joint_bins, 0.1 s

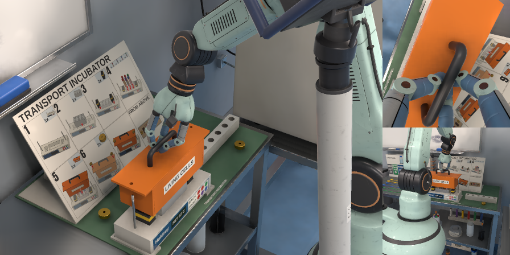R joints -9 5 118 25 39 -17, 408 135 996, 14 31 -94, 98 10 18, 0, tips 0 -6 145, 5 3 145, -5 3 145. Torso joints 243. Base. Camera -389 910 1884, 54 -59 -60, -74 -67 0

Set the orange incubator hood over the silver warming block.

128 130 129 130 126 126 72 128 128 128 128 128 128 128 128 128 128 128 128 128
